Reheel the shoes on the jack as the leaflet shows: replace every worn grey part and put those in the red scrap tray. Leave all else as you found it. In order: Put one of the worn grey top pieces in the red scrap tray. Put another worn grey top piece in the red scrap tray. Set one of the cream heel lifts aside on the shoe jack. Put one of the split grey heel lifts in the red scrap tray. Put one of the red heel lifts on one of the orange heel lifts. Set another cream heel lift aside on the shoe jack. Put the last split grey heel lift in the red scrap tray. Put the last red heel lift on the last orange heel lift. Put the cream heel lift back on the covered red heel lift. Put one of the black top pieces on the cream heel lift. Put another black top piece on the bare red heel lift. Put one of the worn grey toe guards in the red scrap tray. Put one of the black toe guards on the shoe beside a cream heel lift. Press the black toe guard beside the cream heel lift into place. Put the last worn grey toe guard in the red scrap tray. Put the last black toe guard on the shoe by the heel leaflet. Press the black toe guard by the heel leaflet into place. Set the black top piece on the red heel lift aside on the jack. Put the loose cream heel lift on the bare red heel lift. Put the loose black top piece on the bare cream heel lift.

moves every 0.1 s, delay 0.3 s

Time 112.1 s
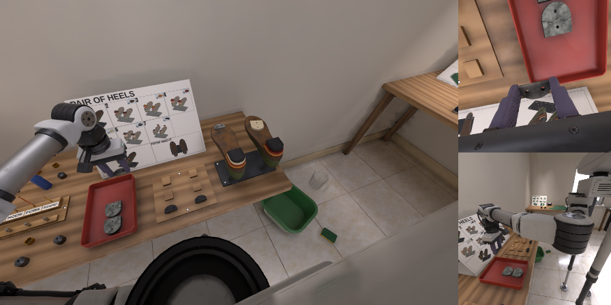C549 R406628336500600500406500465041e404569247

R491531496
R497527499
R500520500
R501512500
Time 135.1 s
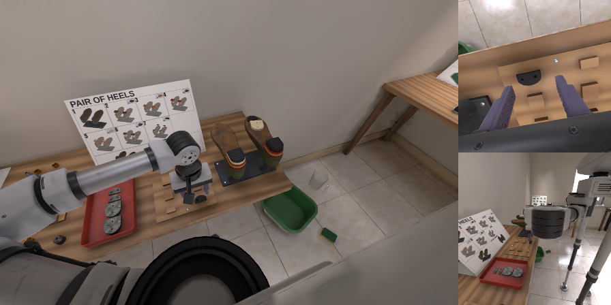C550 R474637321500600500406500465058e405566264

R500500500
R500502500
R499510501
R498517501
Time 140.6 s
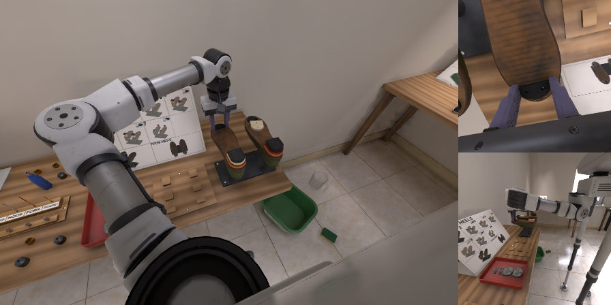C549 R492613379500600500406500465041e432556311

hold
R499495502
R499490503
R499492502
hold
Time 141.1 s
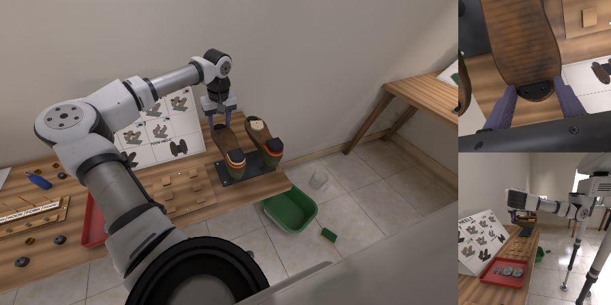C550 R492613379500600500406500465052e432556311

hold
hold
R500500500500500500462
hold
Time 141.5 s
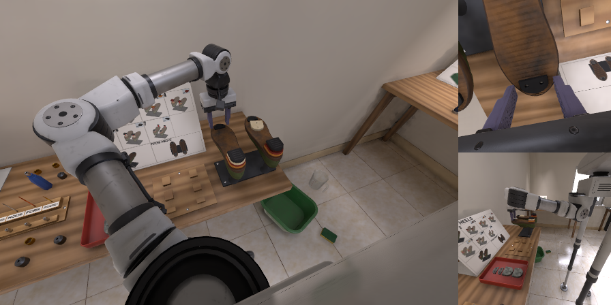C550 R492610380500600500406500465052e432555311

hold
hold
hold
hold
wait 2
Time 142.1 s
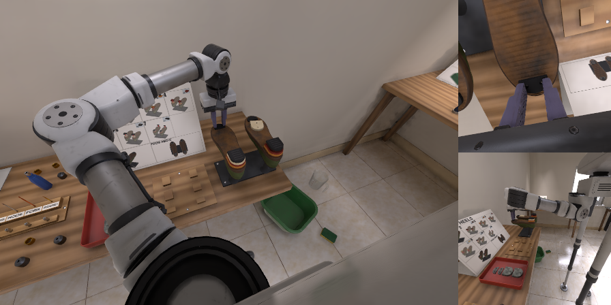C550 R492610380500600500406500465017e432555311

R500503500
R500506500
R500506500
R500505500
hold
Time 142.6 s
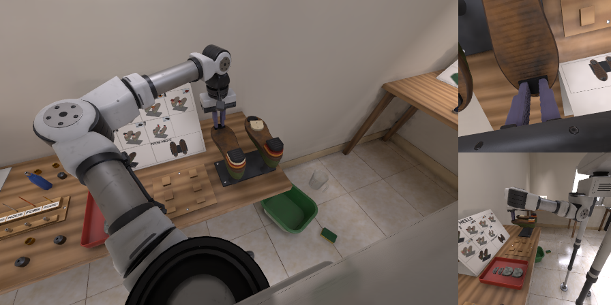C549 R492611380500600500406500465014e432555311

hold
R500508500
R500512500
R500515500
R500517500
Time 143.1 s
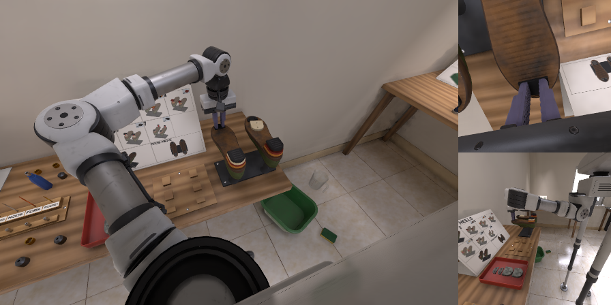C549 R492612380500600500406500465014e432556312

R500518500
R500518500499500500500
hold
hold
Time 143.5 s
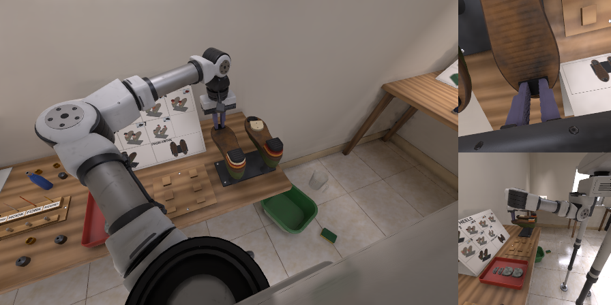C549 R492612380500600501406500465014e432556312

R500508500499500500540
R501496500499500500540
R502477497500500500540
R504460491500500500540
R507457479500500501540
R512464468500500500540
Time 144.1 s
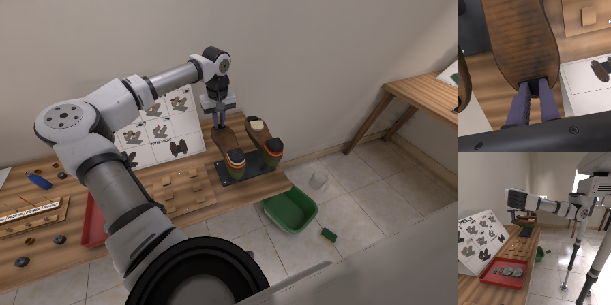C550 R492612379500600500406500465014e432555311

R516475459500500500540
R517484454500500500540e493483482
R517491455499500500532
R515494460
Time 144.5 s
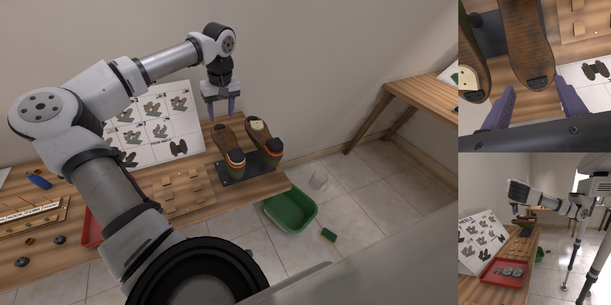C550 R495595371500600500406500465063e431547307

R512496470
R508498479
R504499489
hold
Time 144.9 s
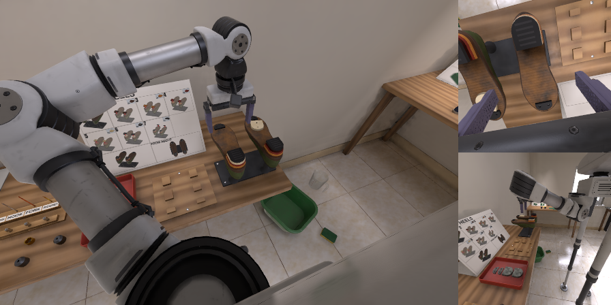C549 R501590355500600500406500465110e428541300

hold
hold
R509498501500500500460e504506510
R519497503500500500460e510511520
R531501504500500500460e519505525
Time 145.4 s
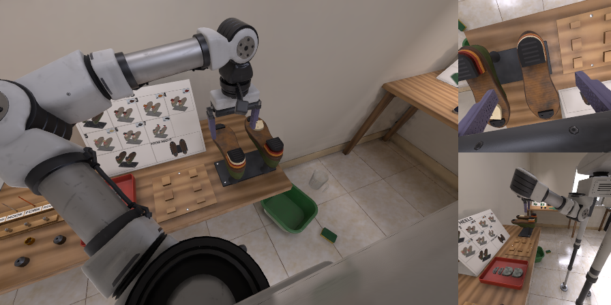C550 R504589347500600500406500465110e428540299

R539505505e526499527
R545508505501500500464
R546511506
R542513506
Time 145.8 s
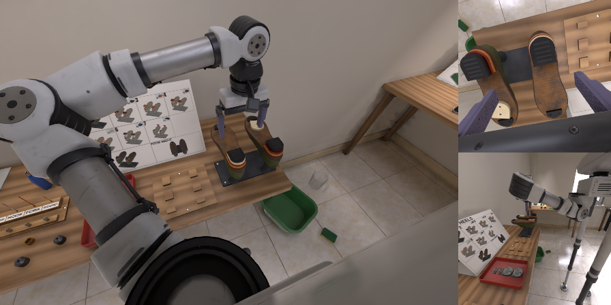C550 R512588348500600500406500465100e432542306

R536515505
R526515503
R515513502
R506508500
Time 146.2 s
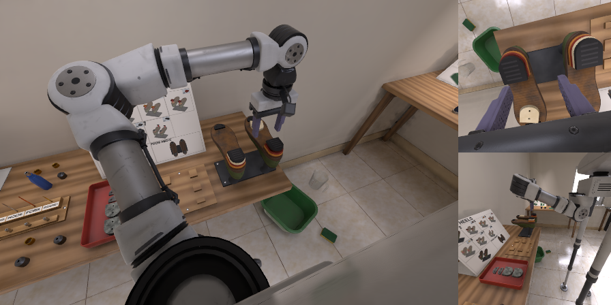C550 R531593350500600500406500465064e447542318

R502503500
hold
R500500500
R500502500
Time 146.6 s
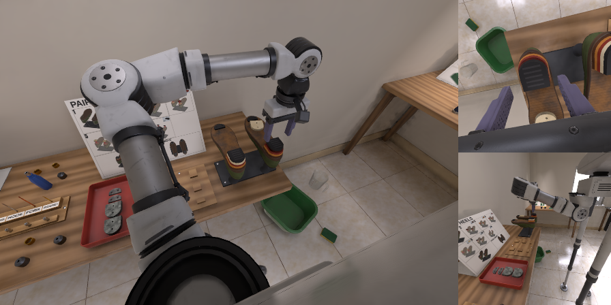C550 R539598351500600500406500465064e453544322

R500509499
R500517498
R500517499
R500513500
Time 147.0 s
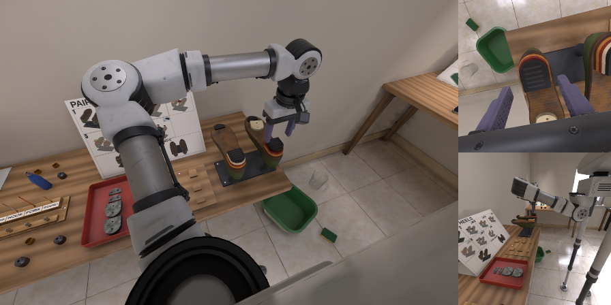C549 R539599351500600500406500465064e453544322

R500507500
hold
hold
R500500500
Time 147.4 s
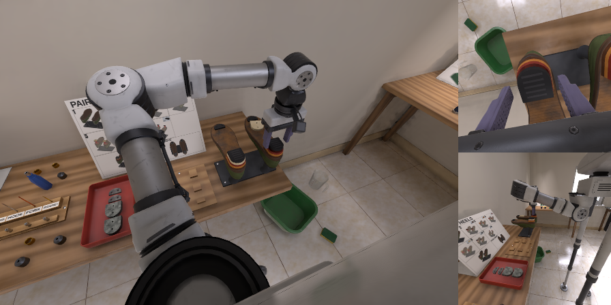C550 R539605351500600500406500465064e452547323

R500500500500500500469
hold
hold
hold
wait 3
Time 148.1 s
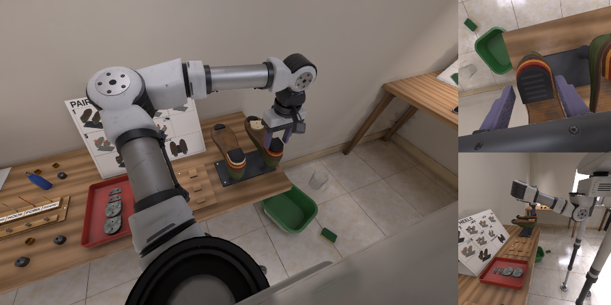C550 R539606351500600500406500465050e452547323

hold
R500497500
R500494500
R500486500
R498478501
R486479503
R475487506
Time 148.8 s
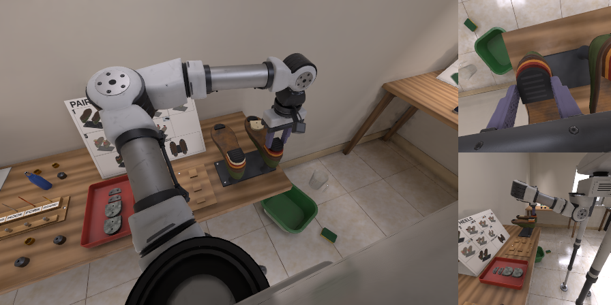C550 R539606350500600500406500465045e452547323

R481494505
R493499502
hold
R501500500500500500531
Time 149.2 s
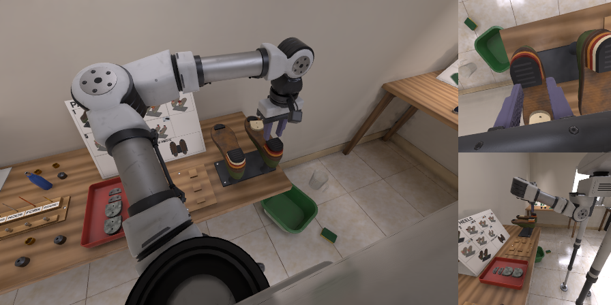C550 R533598352500600500406500465033e448544320

R507499498
R514499497
R517502497
R515504497
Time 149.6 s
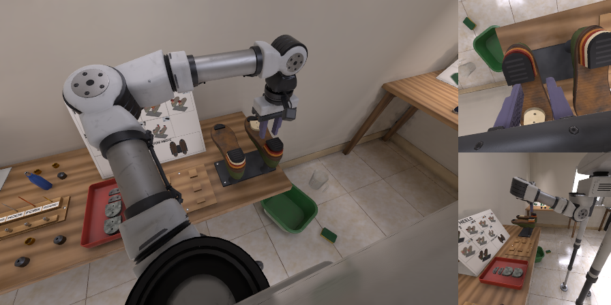C550 R532597352500600500406500465033e447544319

R510503498500501500500
R504502499
hold
hold
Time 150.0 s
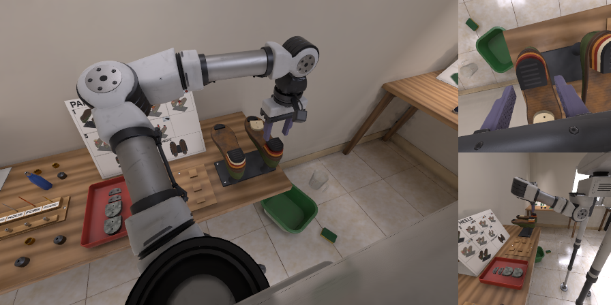C550 R538598351500600500406500465063e452544322

hold
hold
R500510499
R500520498
R500521499
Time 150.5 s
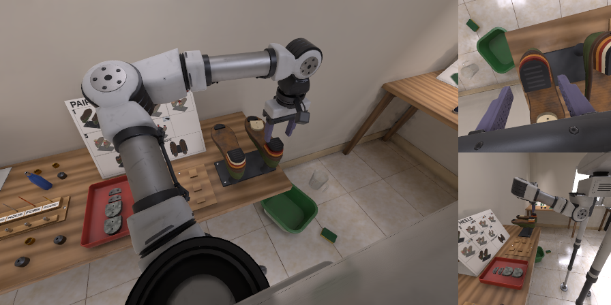C550 R539598351500600500406500466064e453544322

R500515500
R500507500
hold
hold
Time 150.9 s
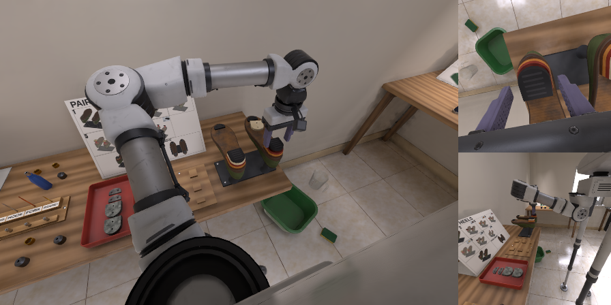C550 R539604350500600500406500466064e452547323

R500500500500499500469
hold
hold
hold
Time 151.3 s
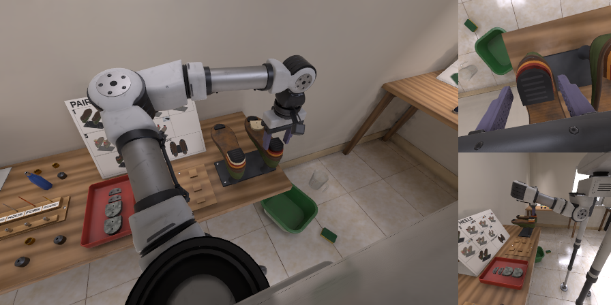C550 R539607350500600500406500466064e452548324

hold
R500500500
hold
hold
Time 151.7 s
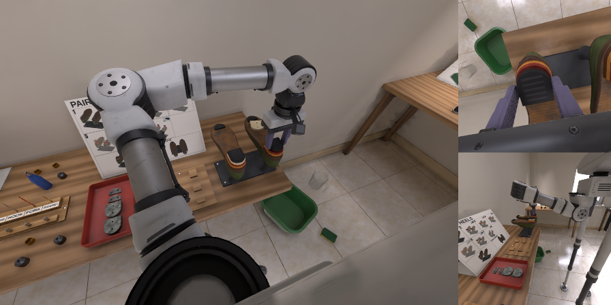C550 R539607350500600500406500465047e452547324

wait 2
R500499500
R500498500
R500497500
R500495500
R500494500
R500492500
R500490500
R500488500
R500491500
R498489501
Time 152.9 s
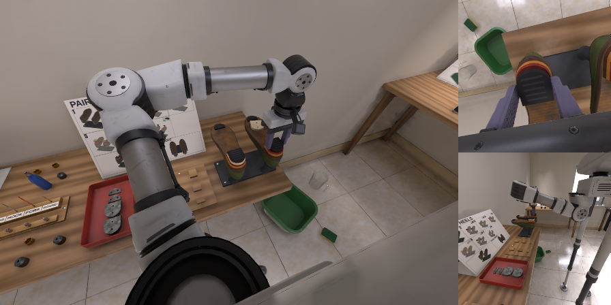C550 R539606350500600500406500465046e452547323

R486486503
R472487507
R461491510499500500500
R455496512
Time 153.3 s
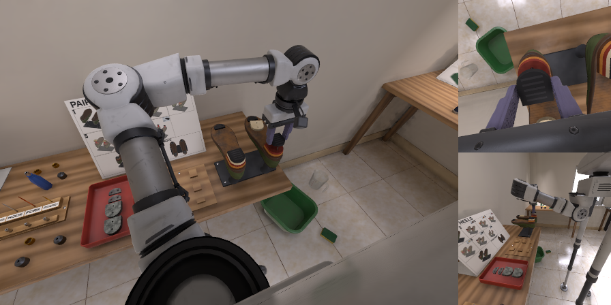C550 R539601351500600500406501465046e452545322

R453501513
R453505513
R455511512
R459518510
